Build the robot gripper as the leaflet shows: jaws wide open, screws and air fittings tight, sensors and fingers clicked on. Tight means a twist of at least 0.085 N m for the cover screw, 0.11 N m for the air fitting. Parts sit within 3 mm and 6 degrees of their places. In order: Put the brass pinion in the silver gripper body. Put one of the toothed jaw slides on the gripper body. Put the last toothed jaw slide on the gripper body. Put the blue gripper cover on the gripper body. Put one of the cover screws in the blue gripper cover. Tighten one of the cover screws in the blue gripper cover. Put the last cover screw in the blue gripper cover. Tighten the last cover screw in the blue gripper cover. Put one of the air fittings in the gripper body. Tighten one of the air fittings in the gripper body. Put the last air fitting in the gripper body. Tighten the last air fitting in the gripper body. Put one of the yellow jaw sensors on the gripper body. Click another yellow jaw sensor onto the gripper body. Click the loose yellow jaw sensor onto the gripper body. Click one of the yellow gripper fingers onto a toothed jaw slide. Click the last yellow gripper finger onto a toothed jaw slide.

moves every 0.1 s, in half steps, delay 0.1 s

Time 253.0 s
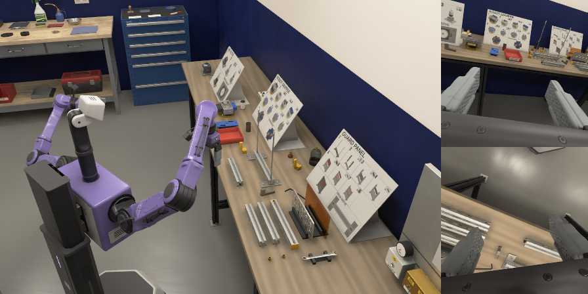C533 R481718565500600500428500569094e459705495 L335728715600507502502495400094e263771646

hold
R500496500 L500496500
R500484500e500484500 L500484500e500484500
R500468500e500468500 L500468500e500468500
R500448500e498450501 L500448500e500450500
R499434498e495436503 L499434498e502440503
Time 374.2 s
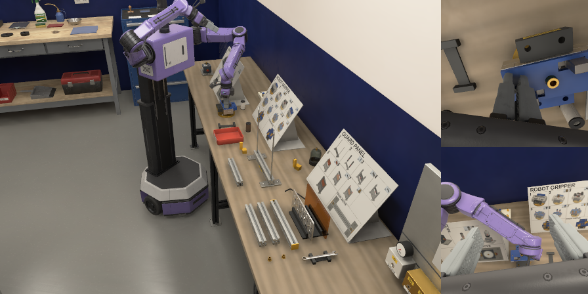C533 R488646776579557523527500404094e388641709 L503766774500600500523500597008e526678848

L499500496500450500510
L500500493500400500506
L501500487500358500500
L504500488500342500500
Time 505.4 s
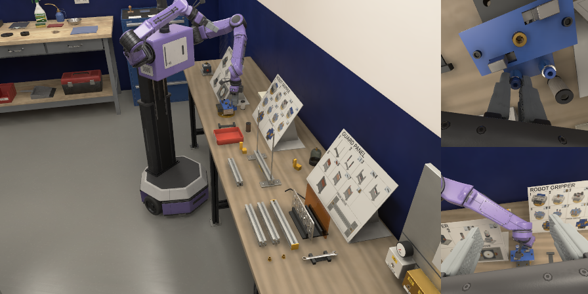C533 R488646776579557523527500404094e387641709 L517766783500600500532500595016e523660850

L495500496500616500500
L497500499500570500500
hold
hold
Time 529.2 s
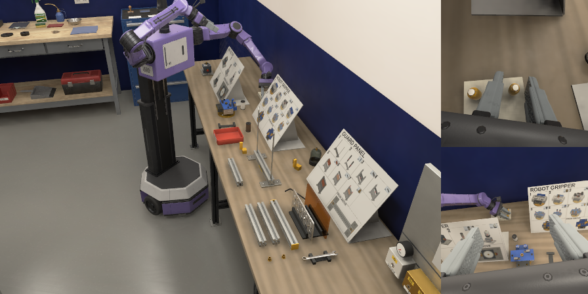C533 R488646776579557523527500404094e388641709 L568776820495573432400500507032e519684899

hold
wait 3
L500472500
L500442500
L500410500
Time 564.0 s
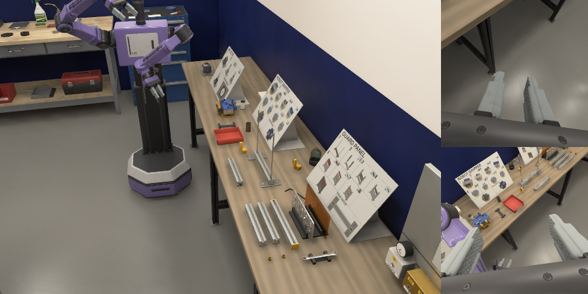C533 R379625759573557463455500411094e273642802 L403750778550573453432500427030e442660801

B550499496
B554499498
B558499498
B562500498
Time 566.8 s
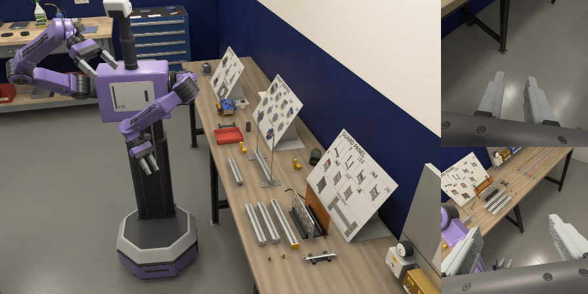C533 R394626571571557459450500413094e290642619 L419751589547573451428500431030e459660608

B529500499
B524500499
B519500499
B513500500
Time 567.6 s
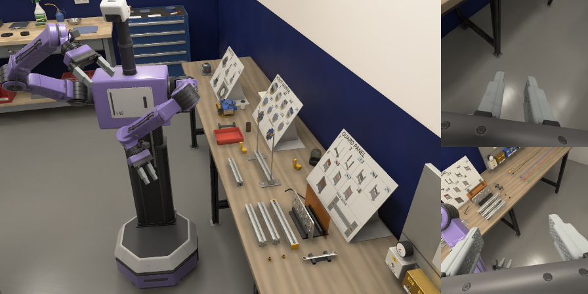C533 R394626555571557459450500414094e291642603 L420751573547573450427500431030e460660591

B501500516
B502500522
B502500527
B502500531
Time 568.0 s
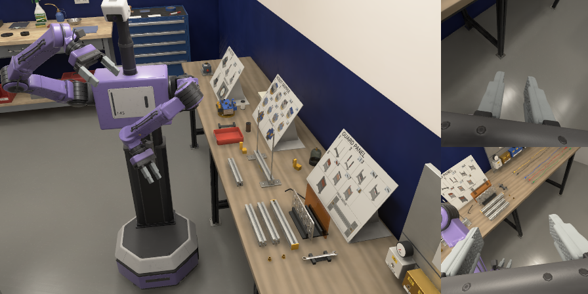C533 R399625555573557462453500412094e294642599 L423750574549573452430500428030e464660594

R502498503 B502500536
L502498503 B503500541
B503500547
B503500551
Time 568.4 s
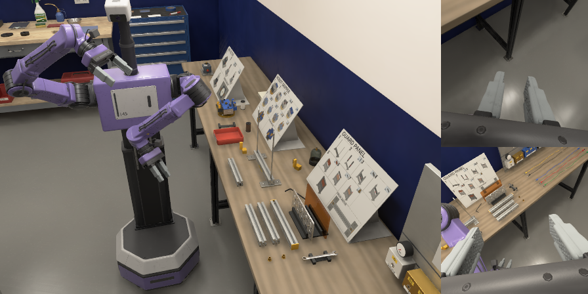C533 R413625556577557471464500407094e303642589 L435750578554573458439500421030e471660600

B504500555
R503500501 B504500559
B505500564
B505500568
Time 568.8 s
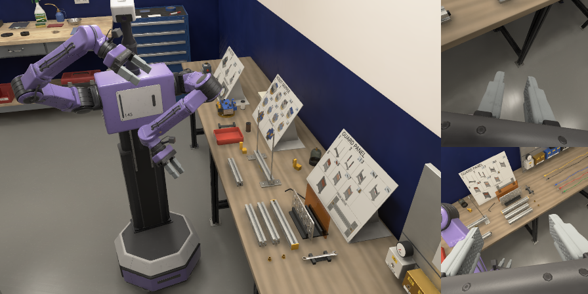C533 R432625559580557484480500402094e317642574 L451750584560573468453500412030e482660613

B505500571
R503500501 B505500574
L501500502 B505500577
B505500580
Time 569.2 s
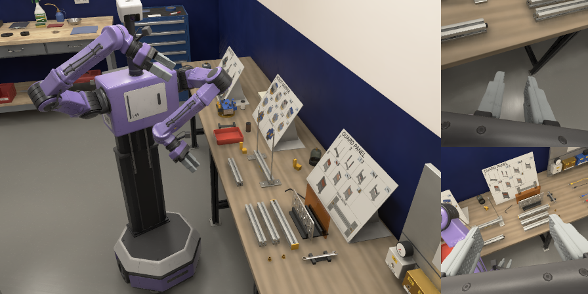C533 R452626567582557498498500400094e339642559 L466750595565573479469500405030e493660630

B506500583
B506500585
R501500502 B506500587
B506500588
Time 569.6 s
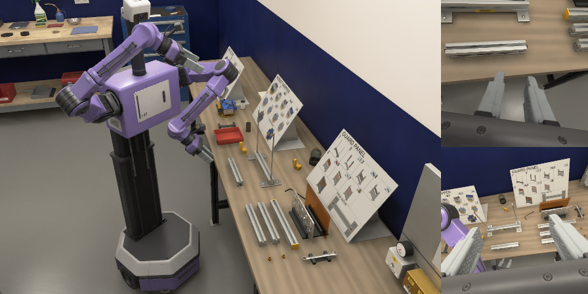C533 R479625585579557520524500403094e368642548 L485751615568573497496500400030e501660653

B507500589
B506500590
B506500592
B506500592
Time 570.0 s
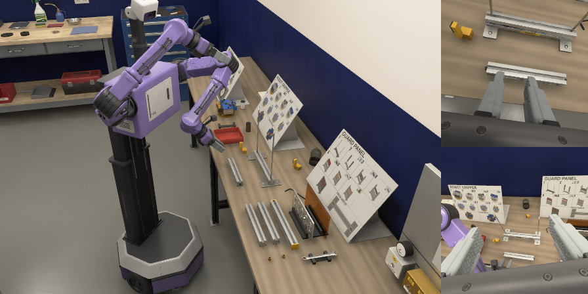C533 R497625604573557537545500411094e401642544 L496750635567573512518500402030e502660679

B507500592
B507500591
B507500590
B506500589
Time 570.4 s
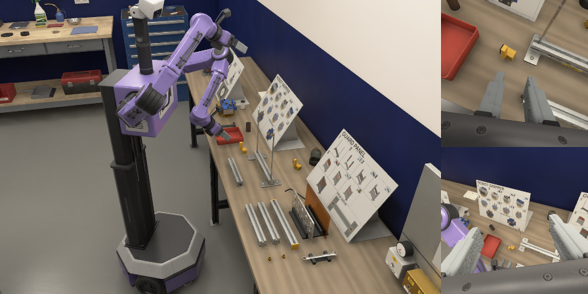C533 R513626635559557557569500428094e434642548 L503751664561573532546500411030e497660706

B506500588
B506500586
B506500584
B506500582
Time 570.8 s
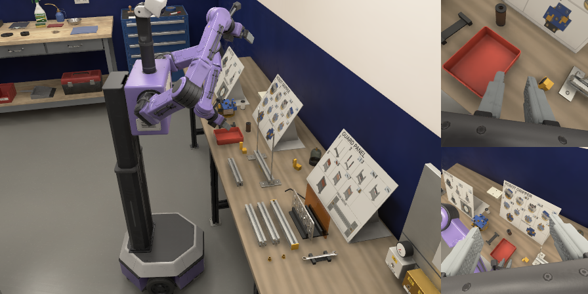C533 R519625664543557570585500447094e465642561 L502750690551573546567500425030e486660729

B506500579
B506500575
B505500572
B505500569
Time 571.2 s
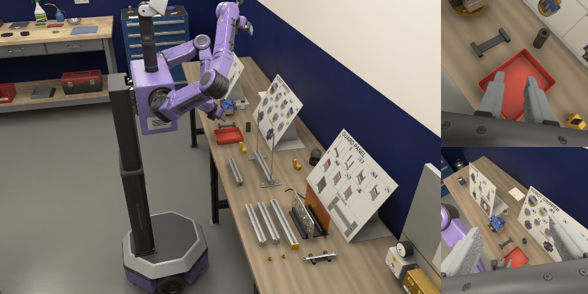C533 R518626691526557578595500468094e489642578 L496751712540573556582500442030e472660747

B505500565
B505500560
B504500556
R501500497 B504500551
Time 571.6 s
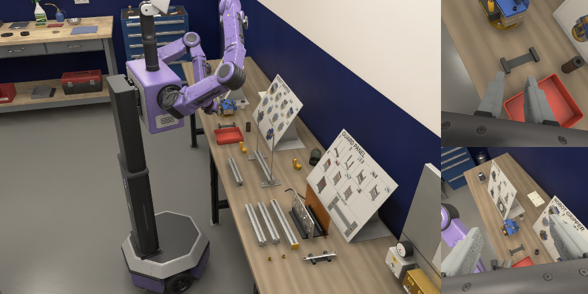C533 R513625712512557581599500485094e505642596 L487751729529573562591500458030e457660759

B504500547
B503500542
L502500499 B502500537
B502500531
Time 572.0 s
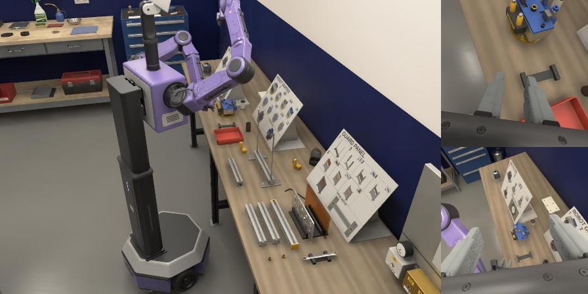C533 R507626725502557582600500497094e515642612 L480750739521573565595500469030e444660766

B502500526
B502500521
B502500515
R501500497 L501500497 B501500510
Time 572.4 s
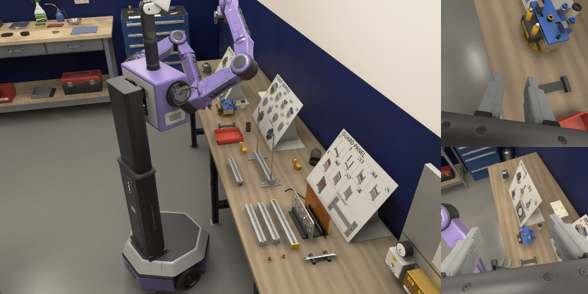C533 R503626734495557582600500506094e519642621 L474751745516573567597500477030e437660769

hold
hold
hold
hold
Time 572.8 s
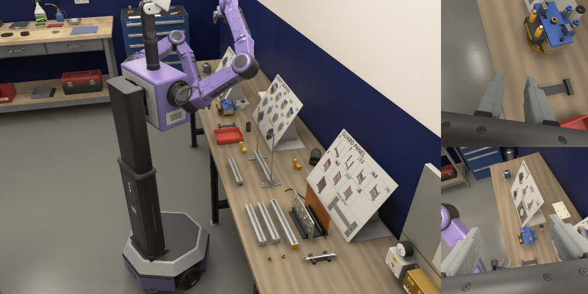C533 R502626735494557582600500507094e520642623 L473751746515573567598500479030e435660769

R501500502
hold
hold
hold
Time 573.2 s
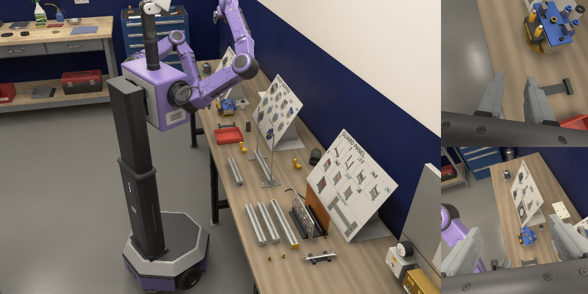C533 R502626735494557582600500507094e520642623 L473751746515573567598500479030e435660769

R524492496497512499500
R550492493493526500492
R590518488488548501500
R622556481485566503489
R641590471483578504500
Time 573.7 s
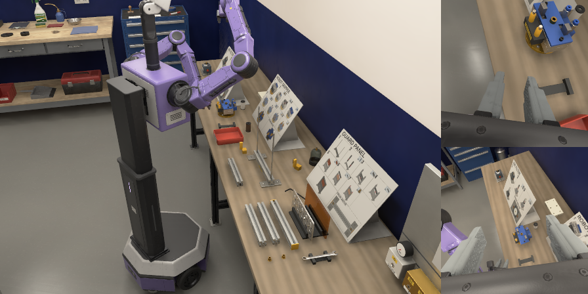C533 R506625734500559581600500500086e519640622 L473751746515573567598500479030e435660769

R650606462486584504495
R651612452489586505500
R650612444493588504494
R643612434496590505500
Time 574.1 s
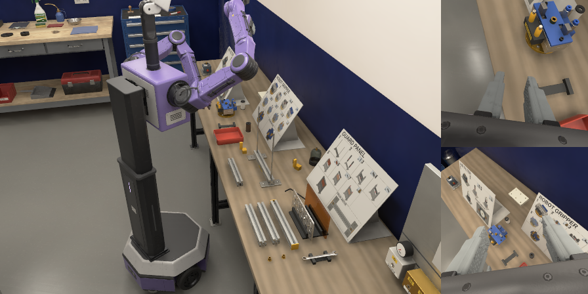C533 R530640730532566568590501456076e519641618 L473751746515573567598500479030e435660769

R638612422501590504495
R632612413502590506500
R625614403503588505495
R615614395506584506500
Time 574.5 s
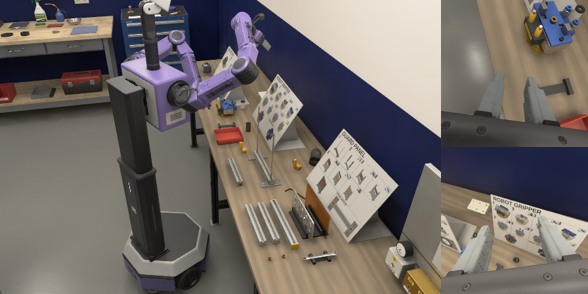C533 R549655721555568549565503424065e520644614 L473751746515573567598500479030e435660769

R606616389506582506495
R594618382506580506500
R584620377504578507496
R572622370502576506500
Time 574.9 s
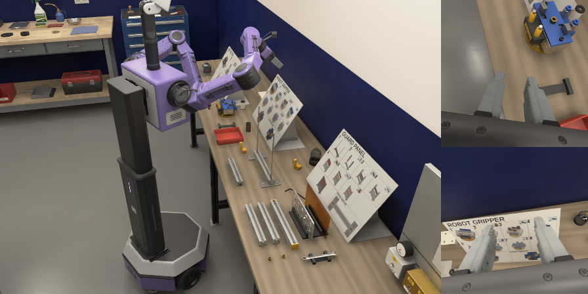C533 R567672705568569523526507404055e521648610 L473751746515573567598500479030e435660769

R563622367500574507495
R552622362500572507500
R543620359500572507496
R532618354497570507500
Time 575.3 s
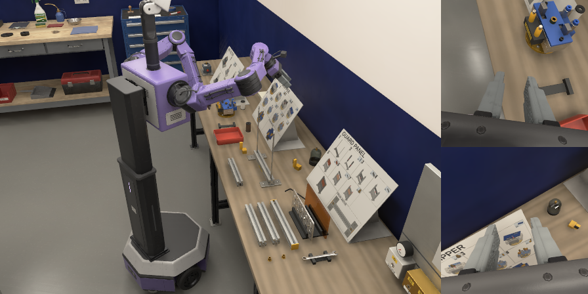C533 R579690686570571497486509401046e522654605 L473751746515573567598500479030e435660769

R523616350494568506496
R512616348493566504500e499548462
R503616349492564506497
R497624358492558506500
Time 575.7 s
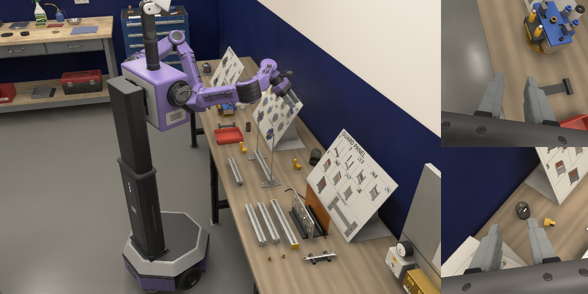C533 R585708664561574472452507413038e523660600 L473751746515573567598500479030e435660769

R495632374492552506500
R494632401492540503500
R496624428494530502500
R495614453497520502500
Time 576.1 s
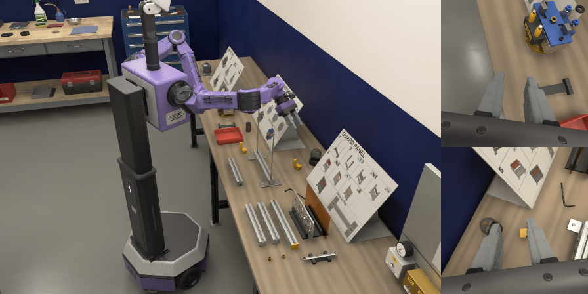C533 R585730641546574451425502433035e523668596 L473750745515573567598500479030e435660769

R496606469498514501500
R497604481
R499602488500504500500
R498594494
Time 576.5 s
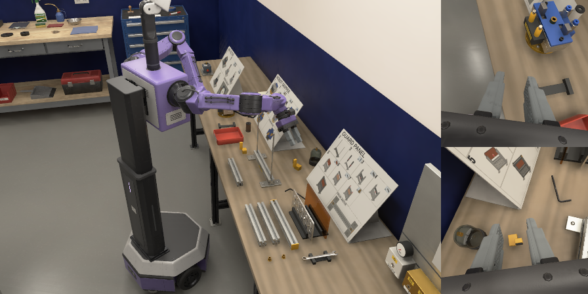C533 R585747634541573445419500441035e525673598 L473751746515573567598500479030e435660769

R499582498
R498556501
R498530501
hold
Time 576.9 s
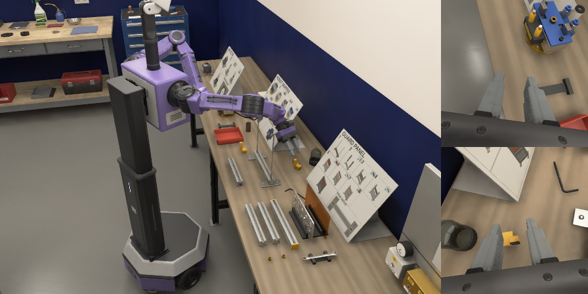C533 R585760634540573444419500441035e527677602 L473751746515573567598500479030e435660769

hold
hold
R506520501500498500500
R509540503500496500500
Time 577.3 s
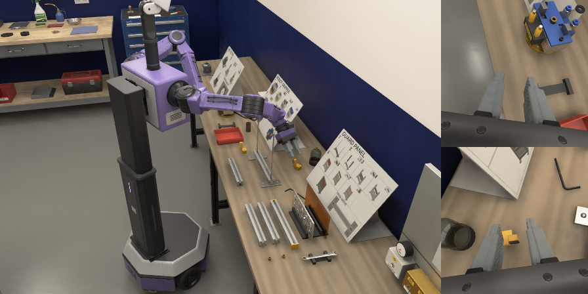C533 R584762634540573445419500441035e527677602 L473751746515573567598500479030e435660769

R512558504
R509562503
R504554502
R500542500
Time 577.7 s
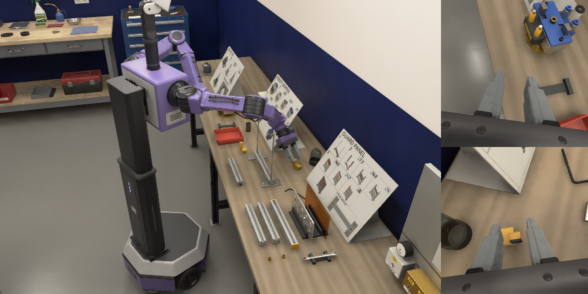C533 R586770634541573445420500440035e528680606 L473751746515573567598500479030e435660769

hold
hold
R500504500
hold
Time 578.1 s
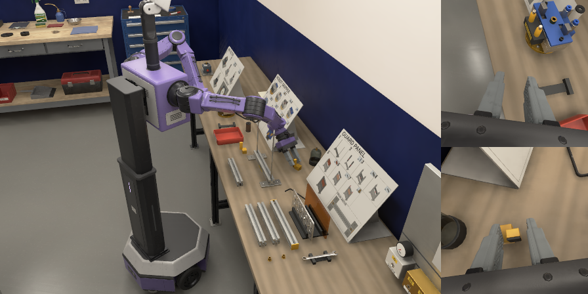C533 R586774634541573445420500440035e529682608 L473751746515573567598500479030e435660769

hold
R500500500500500500465
hold
hold
hold
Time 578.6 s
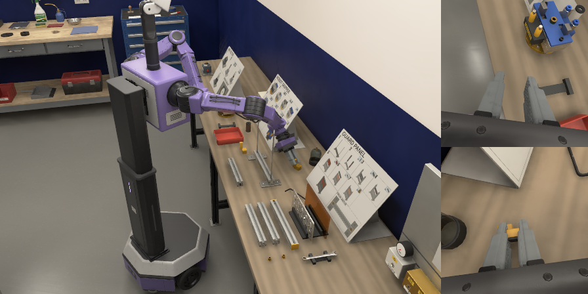C533 R586774634541573445420500440015e529682608 L473751746515573567598500479030e435660769

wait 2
R500470500
R500440500
R500406500
R498386501500498500500
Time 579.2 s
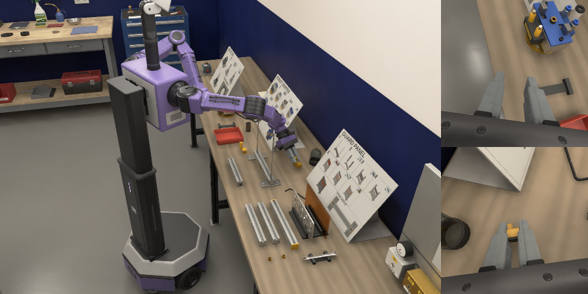C533 R586771634541573446420500440015e529681606 L473751746515573567598500479030e435660769

R498376501
R498374504
R499372506498498501500
R498372508498498501500
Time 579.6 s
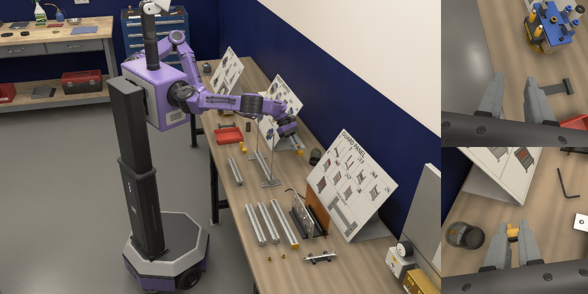C533 R586753634542573446421501439015e526675599 L473751746515573567598500479030e435660769

R498372511498496501500
R499372513498494501500
R497372517500492500500
R497372521500490500500
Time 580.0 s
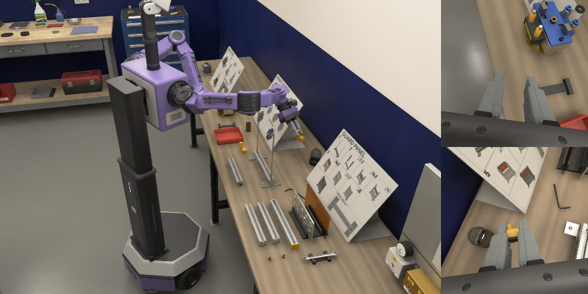C533 R586732636543573447423500437015e523669595 L473751746515573567598500479030e435660769

R494374528499488498500e489464498
R494376538497484499500e491460504
R491380562497472499500e494458513
R486390591500458500500
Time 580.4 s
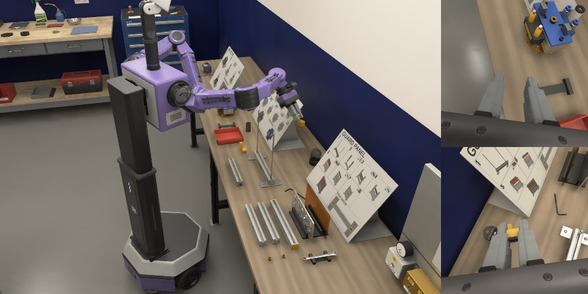C533 R585712641547573451427500431015e521663594 L473751746515573567598500479030e435660769

R480430626500442500500
R478478654500430500500
R474520671500422500500
R471544680500418500500
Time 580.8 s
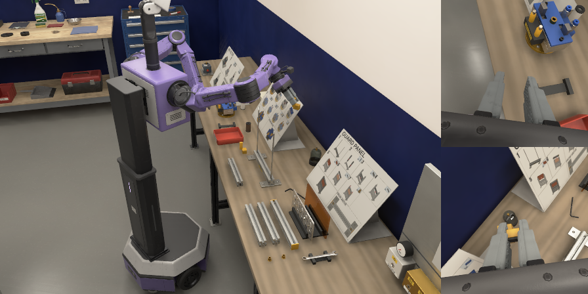C533 R582702659559573466450499413015e521658598 L473750746515573567598500479030e435660769

R466554684503416501500
R460556682503416501500
R452558681503416501500
R445558678503418501500
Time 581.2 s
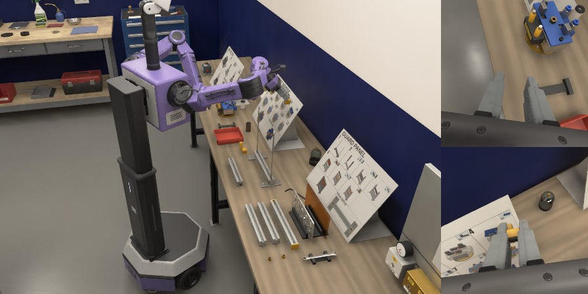C533 R578709687568573493491499400015e525658607 L473751746515573567598500479030e435660769

R435558677503418501500
R429556675503418501500
R419554671501420502500
R412554667501422502500
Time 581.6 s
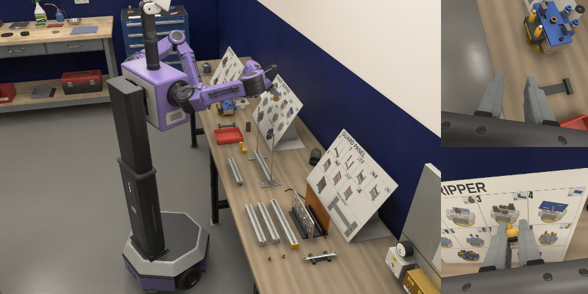C533 R568718714565573522534499406015e528661618 L473751746515573567598500479030e435660769

R403554661501424502500
R395552656504424502500
R386550650504426502500
R383548645503428501500
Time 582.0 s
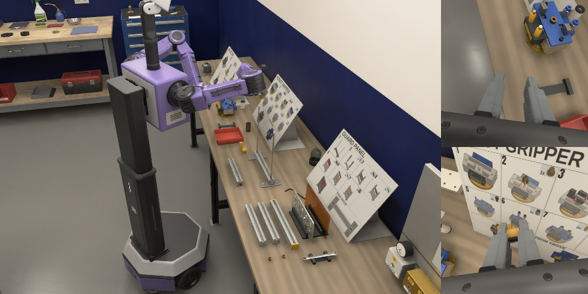C533 R556725736553573543564499423015e530664631 L473751746515573567598500479030e435660769

R378548641503428501500e495540590
R375548641501430502500e489546596
R374548639501430502500
R374548639501430502500
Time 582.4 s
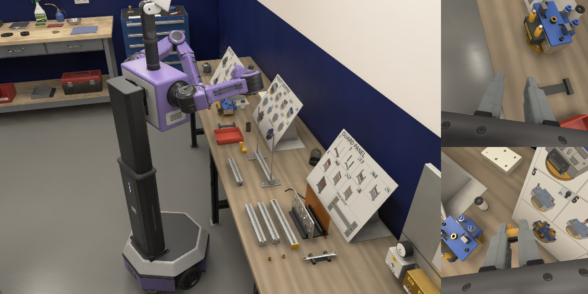C533 R537732757533574559588499452015e529670645 L473751746515573567598500479030e435660769

R374548636503430501500
R377548632503432501500
R382548626503436501500
R392552615503442501500
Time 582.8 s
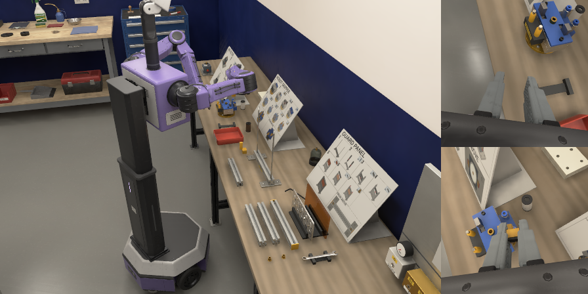C533 R516741781506574567600499492015e524677662 L473751746515573567598500479030e435660769

R416554590504454502500
R440554562503466501500
R466540535
hold
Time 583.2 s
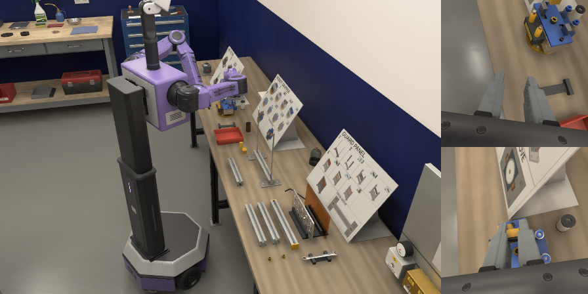C533 R503749795489574567599500517015e515687676 L473751746515573567598500479030e435660769

hold
hold
hold
hold
hold
